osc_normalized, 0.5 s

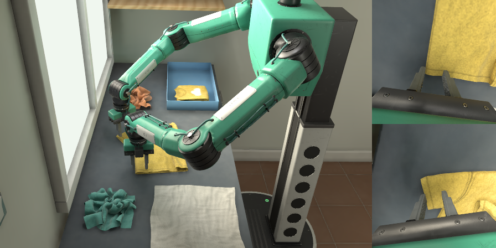R 658 -77 819, -3 -1 -100, -79 -61 3, 34. L 574 145 811, -2 0 -100, -99 -11 1, 38. Base. Camera 460 1300 1782, -4 -83 -55, -100 3 3

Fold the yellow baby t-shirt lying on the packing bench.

[0.018, 0.001, -0.089, 0.009, -0.029, 0.002, 0.38, 0.015, 0.003, -0.045, -0.006, -0.019, 0.000, 0.31, 0.000, 0.000, 0.000]
